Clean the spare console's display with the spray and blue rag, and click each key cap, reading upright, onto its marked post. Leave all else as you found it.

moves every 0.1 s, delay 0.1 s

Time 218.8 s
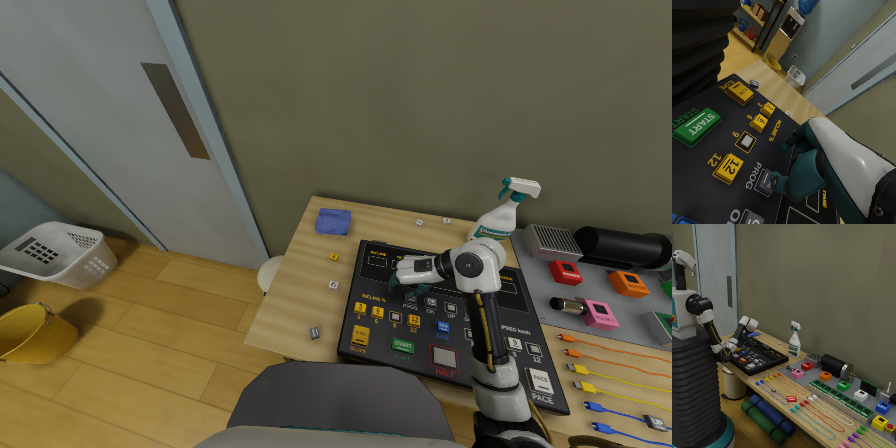C548 R546641320493600503403493522021t515522623i515574626m507543574r490540566l478539560e573629246

Rt499497502
hold
R498512500t499495502i500502500
R498509500t499494502
R498502500t498494502
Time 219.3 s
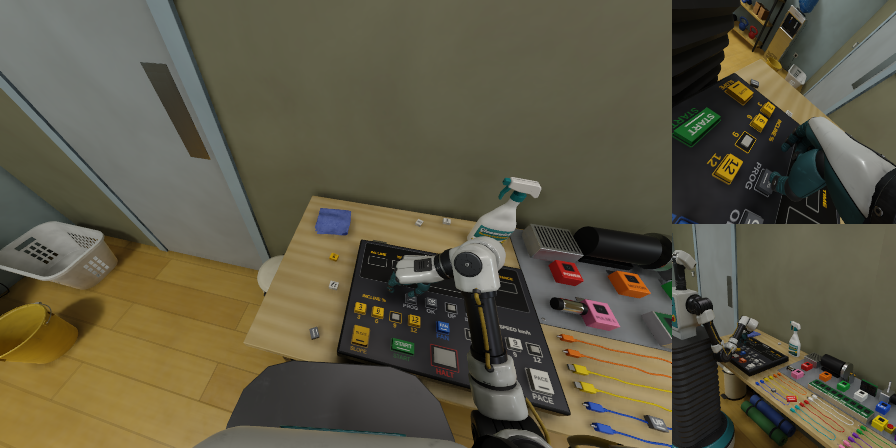C548 R546641319494600502403493522022t516522623i515574625m507543574r490540566l478539560e572629246

R499493500t498494502
R502488507500505502500t499494501
R507488518500513501500t500498500
R513493531499523500500t501502499
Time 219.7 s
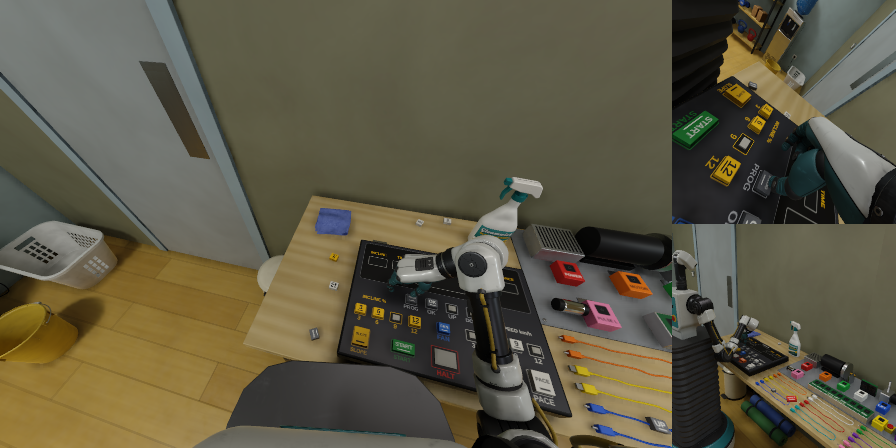C548 R546639319492600501403492524028t514516625i515575625m506543574r490540566l478539560e574628245

R518497542499531500500t501503499
R520498549499537500500
R522499552499539499500
R522499552498539499500
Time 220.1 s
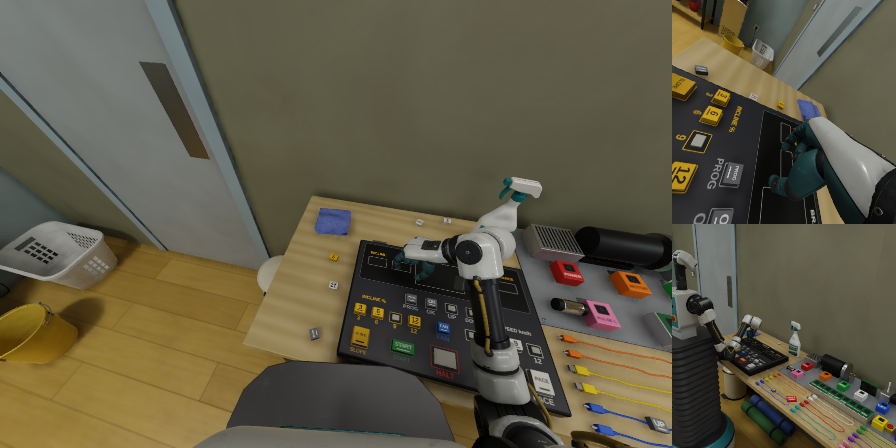C548 R552638335492600503420492559026t515518624i515575625m507543574r490540566l478539560e573627251

R522499551498539498500
R522498551498539498500
R521498551499539498500
R522498552499539498500
